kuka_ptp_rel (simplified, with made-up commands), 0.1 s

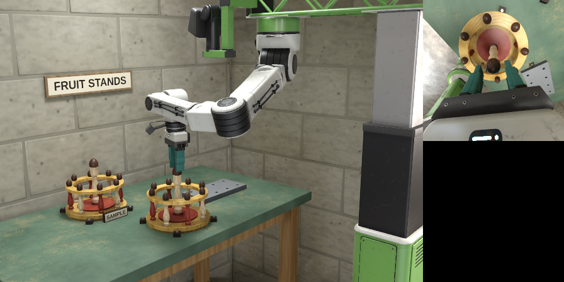R joints -110 71 96 120 -70 -94 101, 561 256 203, 0 0 -100, 93 -36 0, 48. Torso joints 591. Base. Camera -599 1311 625, 67 -71 -21, -73 -68 -1

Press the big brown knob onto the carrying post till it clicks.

PTP_REL {A1 0.41, A2 1.04, A3 -1.76, A4 0.56, A5 -1.80, A6 -1.10, A7 -0.62}
GRIP(70.2)
